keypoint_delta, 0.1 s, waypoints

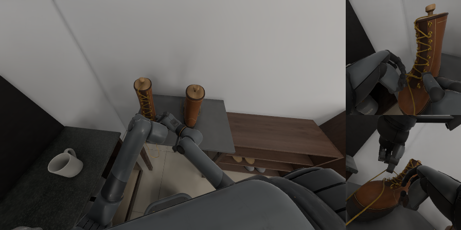R -77 525 395, -58 64 50, -46 -77 45, 3, tips 17 32 107, 25 60 109, 6 44 75, -13 40 67. L -154 502 375, -3 87 49, 88 26 -39, 0, tips 17 -39 108, 24 -50 109, 6 -45 65, -13 -42 58. Base. Camera 630, 0 76 65, 100 0 0

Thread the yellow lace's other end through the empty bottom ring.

R501499499501504499497497503t500501500i500499500m500500500r500500500 L500500500500500500500500500t501497498i500504498m500500500r500501500 B500500500
